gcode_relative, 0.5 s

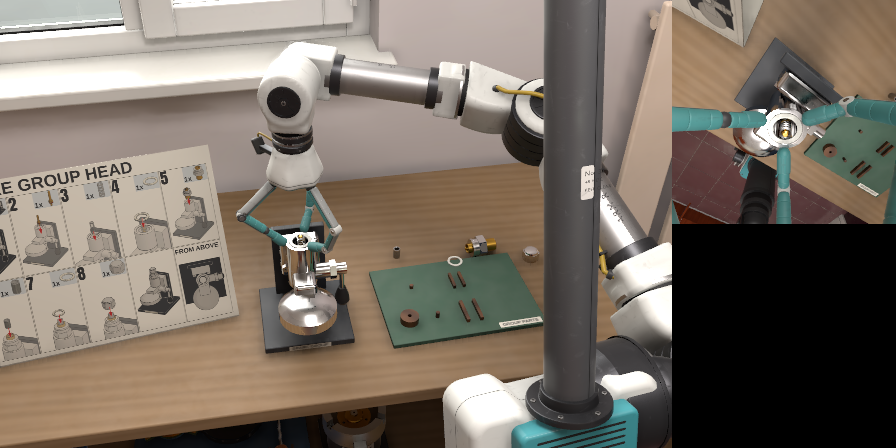R 569 181 150, -1 -1 -100, 0 -100 1, 41, tips 0 -26 167, 24 13 167, -24 13 168. Base. Camera -351 365 928, 76 -20 -61, -27 -96 -2

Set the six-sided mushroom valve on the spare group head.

G91 G1 X0.1 Y0.0 Z31.9 A0.0 B0.0 C0.0 S41.0
